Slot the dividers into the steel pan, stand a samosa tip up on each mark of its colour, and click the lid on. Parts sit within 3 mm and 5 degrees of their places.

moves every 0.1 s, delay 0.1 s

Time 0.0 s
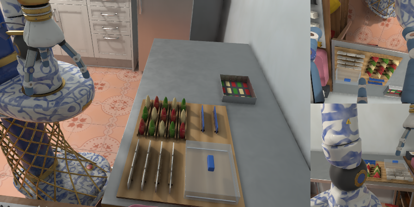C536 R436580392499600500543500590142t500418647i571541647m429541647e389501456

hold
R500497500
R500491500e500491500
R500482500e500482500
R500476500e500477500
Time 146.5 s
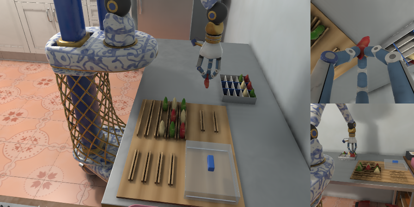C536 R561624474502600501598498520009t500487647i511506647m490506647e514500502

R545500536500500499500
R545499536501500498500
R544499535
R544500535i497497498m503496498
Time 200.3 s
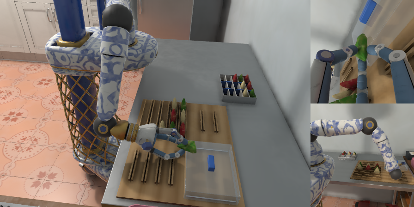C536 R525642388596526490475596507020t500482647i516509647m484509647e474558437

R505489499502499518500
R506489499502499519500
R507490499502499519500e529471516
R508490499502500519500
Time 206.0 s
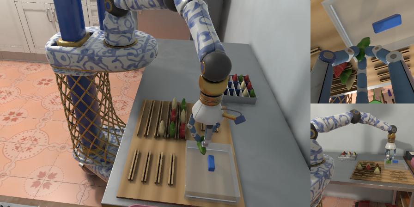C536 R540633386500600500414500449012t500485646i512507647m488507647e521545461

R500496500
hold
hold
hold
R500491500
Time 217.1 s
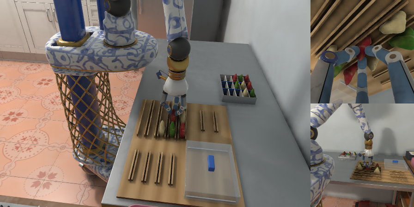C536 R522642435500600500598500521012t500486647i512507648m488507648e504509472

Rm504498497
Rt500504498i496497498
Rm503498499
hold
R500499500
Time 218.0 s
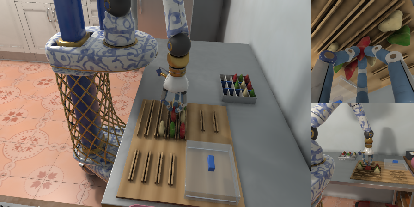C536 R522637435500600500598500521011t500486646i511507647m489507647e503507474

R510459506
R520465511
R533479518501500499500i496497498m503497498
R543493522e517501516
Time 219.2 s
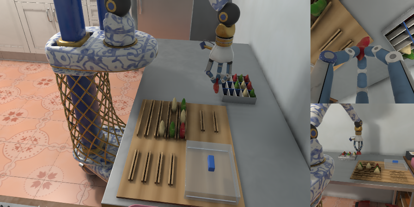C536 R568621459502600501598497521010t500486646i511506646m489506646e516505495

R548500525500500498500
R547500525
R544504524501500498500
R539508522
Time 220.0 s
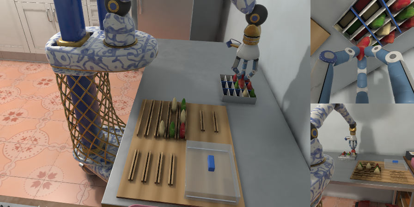C536 R597627474504600502598496520010t500486646i511506646m489506646e532519502

hold
hold
hold
R500507499499501499500
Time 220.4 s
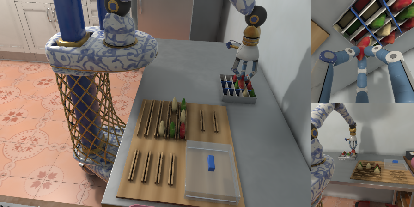C536 R597627474505600502598495520010t500486646i511506646m489506646e532520501

R500516499499502500500
R500526500
R500531500500501500500
R500527500
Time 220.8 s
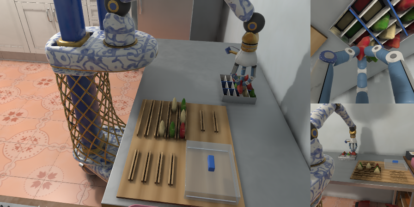C536 R597635474505600501598495519010t500486646i511506646m489506646e534523501

R500520500
R500512500
R500506500t500503499i498498499m502498499
R500502500t500501500i499499500m501499500
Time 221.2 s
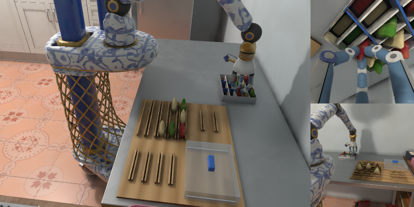C536 R597643474505600501598495518010t500486646i511506646m489506646e537528500

Rt500499500i501500500m499500500
Rt500499500i501501500m499501500
Rt500498500i502501500m498501500
Ri502501500
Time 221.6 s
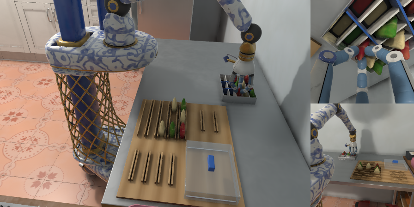C536 R597643474505600501598495518013t500485647i512507646m488507647e537529500

Rt500498500
Rt500499500m498501500
Ri501501500
hold
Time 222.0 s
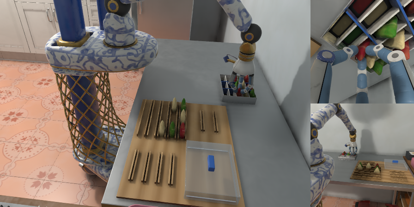C536 R597643474505600501598495518016t500483647i514508646m486508647e537529500

Rm499501500
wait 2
R500491500
R499482499
R492472495
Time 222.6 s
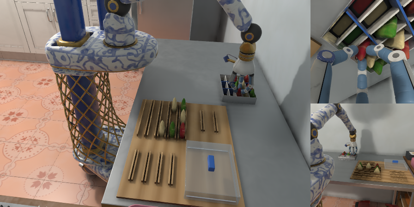C536 R597642474505600501598495518018t500483647i515508646m485509647e537528500

R482469488t500498500i502501500m499501500
R469478479500500501500
R458491472e481479489
R453499468500499501500
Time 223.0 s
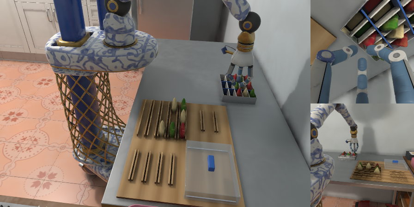C536 R590631469505600501598495518020t500482647i516509646m484509647e530518499

R452500468500499501500
R452500468500499502500
R453500468
R453500468499500502500
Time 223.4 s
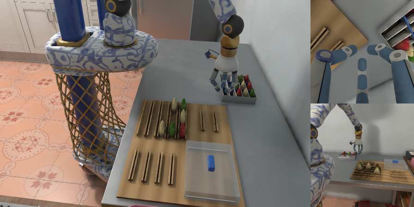C536 R570631456504600501598496519022t500481647i516509646m484509647e521511491

R452500468
R452500468
R452500468500499501500
R452499468500499502500
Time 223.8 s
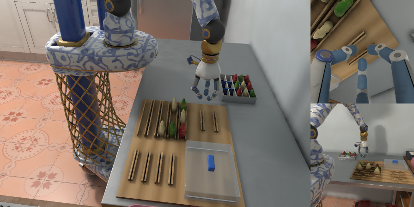C536 R550631443503600500598497520022t500481647i516509646m484509647e512507483

R453499468
R453500468
R453500469500500502500
R453500469
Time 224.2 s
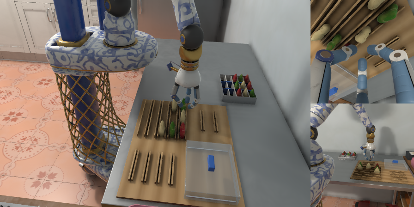C536 R530631429502600500598498521022t500481647i516509646m484509647e503506475

R457501471499499501500
R469506479
R483509489
R494507496500500501500
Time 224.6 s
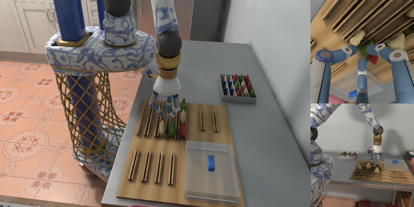C536 R512632418501600500598499522022t500481647i516509646m484509647e494507468

hold
hold
hold
R500505501500501500500
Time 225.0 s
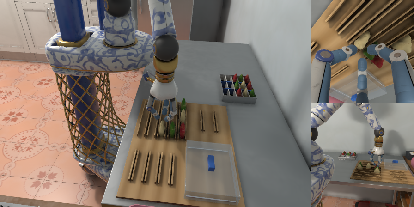C536 R511634417500600500598500522022t500481647i516509646m484509647e494508466

R500511501
R500514501
R500514500499501500500
R500512500
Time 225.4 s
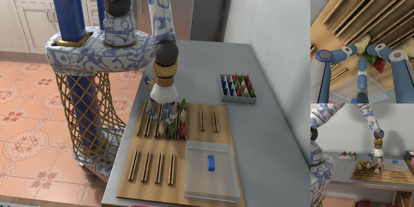C536 R511638417500600500598500521022t500481647i516509646m484509647e495510465

R500509500t500503500i498499500m502498500
R500507501t500506500i496498500m504497500
R500505500m504497500
Rt500506500i496498500m505498500
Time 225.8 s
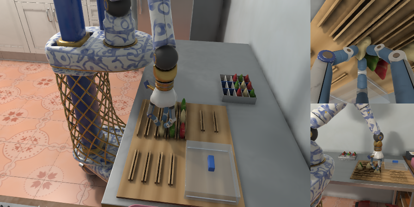C536 R511642417500600499598500520016t500485647i514508647m486508647e496513463

Rt500501500i496498500m501500500
Rt500503498i497498498m504498498
Rt500504497i495497497m505496496
Rm505496497
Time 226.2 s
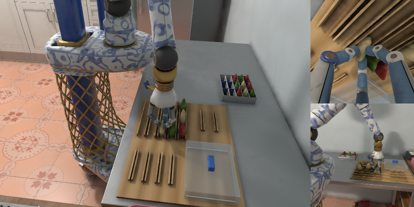C536 R511642417500600499598500520013t500486647i513507647m488507647e496513463

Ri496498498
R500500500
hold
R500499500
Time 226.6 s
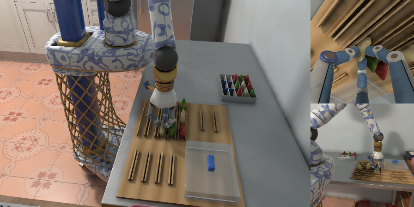C536 R511643417500600499598500520012t500487646i512507646m488507646e496513463

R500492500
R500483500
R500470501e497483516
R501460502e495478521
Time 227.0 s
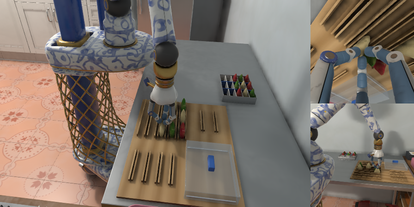C536 R511638417500600499598500520006t500489645i510506645m490505645e496511464

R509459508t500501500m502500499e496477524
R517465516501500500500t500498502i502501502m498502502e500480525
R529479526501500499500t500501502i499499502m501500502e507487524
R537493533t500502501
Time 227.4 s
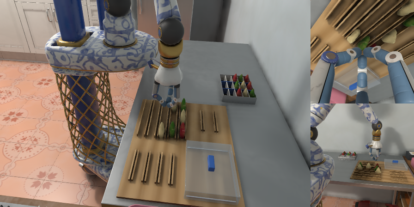C536 R516622422500600499598500520005t500489646i510506646m492505645e494502474

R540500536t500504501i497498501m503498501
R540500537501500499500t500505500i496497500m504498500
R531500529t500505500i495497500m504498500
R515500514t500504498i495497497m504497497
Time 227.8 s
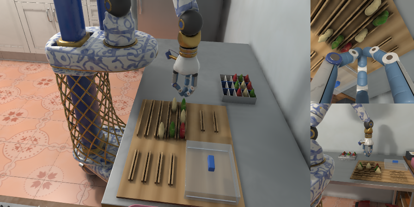C536 R532621437501600500598499520000t500492647i508505648m493504647e500500483

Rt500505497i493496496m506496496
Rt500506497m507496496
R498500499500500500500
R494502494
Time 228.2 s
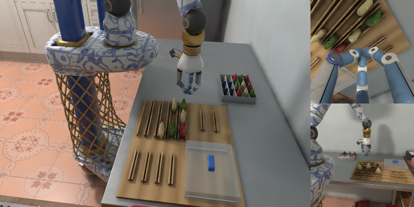C536 R534622438502600500598498520000t500493647i507504647m494504647e502499485

R487505487t500505498
R478509478
R471512471500500501500t500504498i495496497m506496497
R467514466t500499498i500499498m500499498
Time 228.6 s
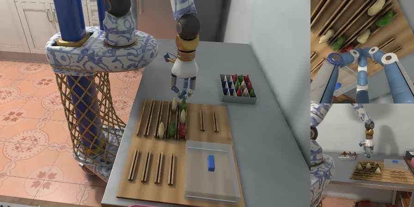C536 R527624432501600500598499520000t500493647i507504647m494504647e500501481

R466514466499499501500t500491499i506503499m493503499
R467514467t500489499i509505499m490505499
R472514473t500490500
R483514483
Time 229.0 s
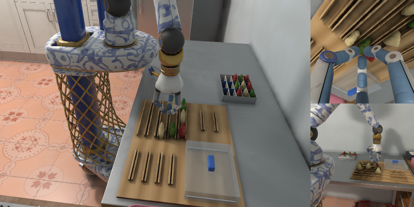C536 R514630418500600500598500521013t500485646i512507646m488507646e496506470

R493512493
R499507499
R500502500
hold
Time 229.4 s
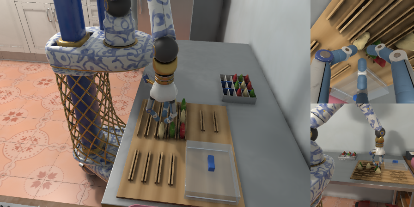C536 R511635415500600500598500521021t500481646i516509646m484509646e494510465

hold
R500504500500501500500
R500509500500503500500
R500512500500503500500
R500513500500502500500
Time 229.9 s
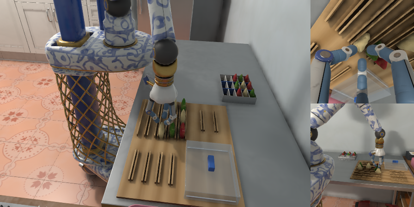C536 R510637415500600500598500518021t500481646i516509646m484509646e495511465

R499511500
R499509500500501500500t500502500i498499500m502499500
R500506500t500504500i496498500m504498500
R501504500t500504500
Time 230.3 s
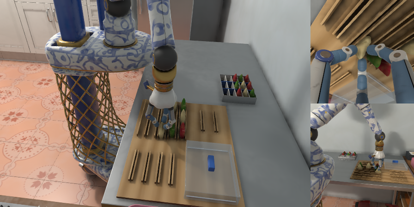C536 R510642415500600500599500516020t500482646i515509646m484509646e496513462

R500502500t500501500i499500500m501500500
R500501500t500504499i496498498m504498498
Ri496497498m504498498
Rt500503499i496498499
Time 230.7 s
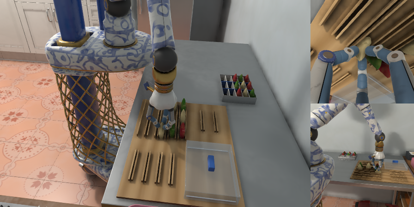C536 R510642415500600500599500516013t500485646i512507646m488507646e496514462

hold
Rm502498499
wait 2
R500492500
R500482500
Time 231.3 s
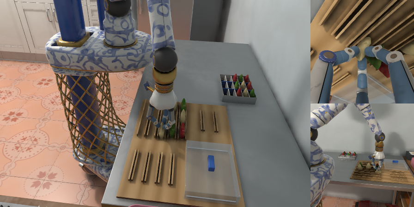C536 R510642415500600500599500516011t500486646i511507646m488507646e496514462

R500469500
R501460502
R509459509
R519465518t500503499i497497498m503498499
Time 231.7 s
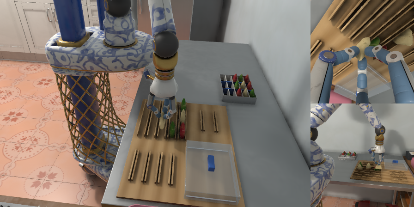C536 R511629416500600499599500516011t500486646i511507646m488507645e494507468

R530480527501499500500
R537493534
R541499537501500499500
R541500538501500499500
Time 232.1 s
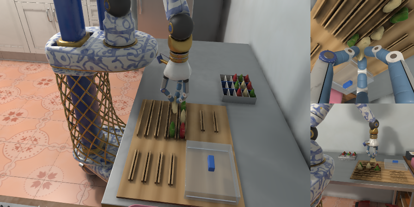C536 R524621427500600500599500517011t500486646i511506646m489507646e497501478

R540500537
R540500538501499499500
R541500538
R541500538501500498500
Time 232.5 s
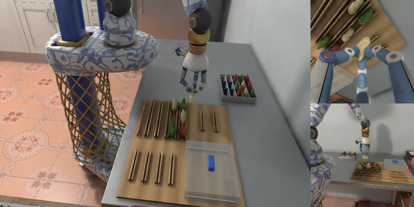C536 R541621443501600501598499518011t500486646i511506646m489506646e503500486

R541500538e518503520
R540500538501499499500
R540500538501499499500
R540500537
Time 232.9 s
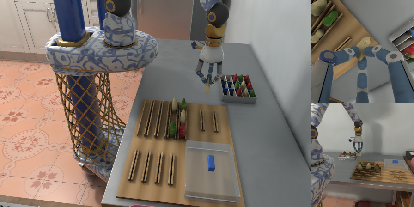C536 R558621459503600501598497518010t500486646i511506646m489506646e511501494

R541500537500500498500
R541500538
R540500538501499499500
R539500537501499499500
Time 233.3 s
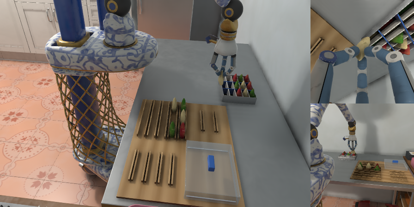C536 R576622475504600501598496518010t500486646i511506646m489506646e518504501

R538503535
R534508532500500498500t500504498i499498499m502498499
R522513521
R509515508
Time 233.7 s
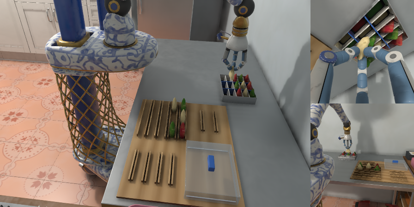C536 R591624489505600502598495519009t500487646i510505645m489506645e526510508

R502510501
hold
Rm502497499
hold
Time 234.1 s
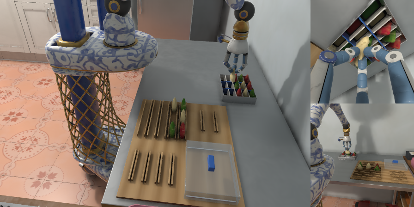C536 R592628490505600502598494519009t500487646i510505645m489506646e529513509

hold
hold
R500507500502500500500
R500515501503500500500
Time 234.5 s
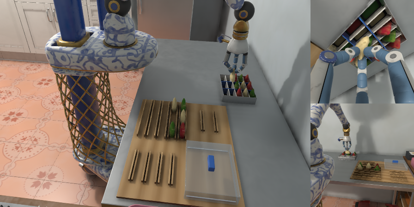C536 R592628490506600502598494519009t500487646i510505645m489506646e529513508

R501525501
R500530501501500500500
R500527500
R500519499
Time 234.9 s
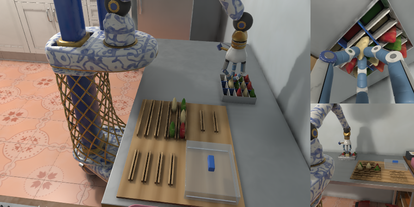C536 R592638490505600505598494519009t500487646i510505645m489506646e532518506

R500511500
R500506501t500503499i499499500m501498499
R500503500t500501500i499500500m501499500
Rt500499500i501500500m499500500
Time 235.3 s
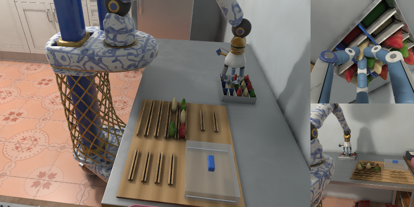C536 R592643490506600505598494518009t500487646i510506645m489506646e534522505

Rt500498500i501501500m499501500
Rt500498500i502501500m498501500
Rt500498500i502501500m498501500
Rm498501500
hold
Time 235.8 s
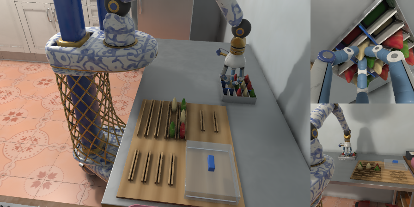C536 R592643490506600505598493518013t500484646i512507645m487507646e534522505

Rt500499500i502501500m498501500
Ri502501501m498501501
Rt500499500i503502501
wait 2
R500491500
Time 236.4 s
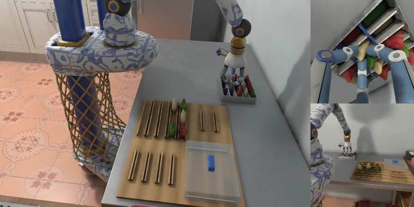C536 R592643490506600505598493518019t500483646i515509646m485509647e534522505

R498482500
R491473496
R482470490t500499500m499501500
R468479482499500501500i501500500
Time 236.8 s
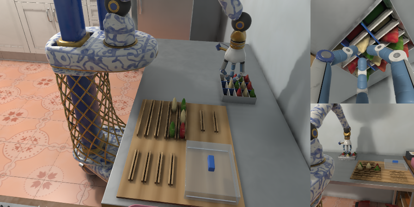C536 R590635489506600505598493518019t500483646i515509646m485509647e531517505

R457492476
R452499473499500502500
R451500473499499502500
R451500473499499502500
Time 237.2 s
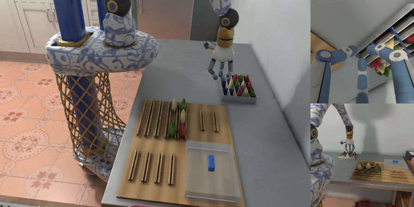C536 R572631479505600504598495519021t500482646i516509646m484509647e522508501

R451500473499500502500e482488489
R451500473499500502500
R451500473498499502500
R451500472
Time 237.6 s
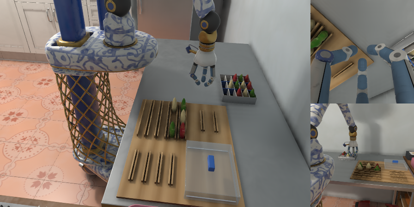C536 R551631468503600502598496520021t500482646i516509646m484509647e513502495

R451500473499500502500
R452500474499500503500
R456501476
R470506483499499502500
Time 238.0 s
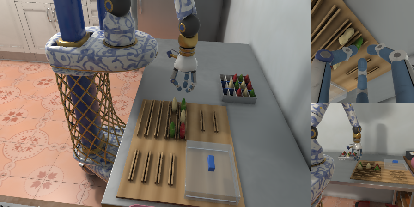C536 R531631457501600501598499521021t500482646i516509646m484509647e504499489

R484510490
R494508497
hold
hold
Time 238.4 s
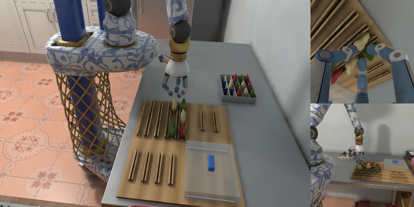C536 R524634454500600500598500521021t500482646i516509646m484509647e502500484

hold
R500505499
R500510499
R501513499499501499500
